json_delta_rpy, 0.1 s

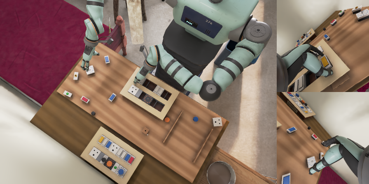R 508 -351 173, 0 0 -100, 100 0 0, 81, tips 13 -10 103, 18 89 104, 3 90 105. L 424 -127 81, 0 -13 -99, -100 -1 0, 36, tips 12 -6 104, 13 -73 105, 5 -37 55. Base. Camera 708 57 1107, -20 -13 -97, -55 83 0

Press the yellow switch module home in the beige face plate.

{"left": {"position": {"x": -0.3, "y": -0.2, "z": 6.8}, "rotation": {"roll": 3.1, "pitch": -0.2, "yaw": 0.0}, "grip": 0.44, "thumb": {"thumb_x": 0.9, "thumb_y": -2.3, "thumb_z": 0.0}, "index": {"index_x": -0.1, "index_y": 1.9, "index_z": 0.1}, "middle": {"middle_x": 0.0, "middle_y": -0.3, "middle_z": 1.8}}}
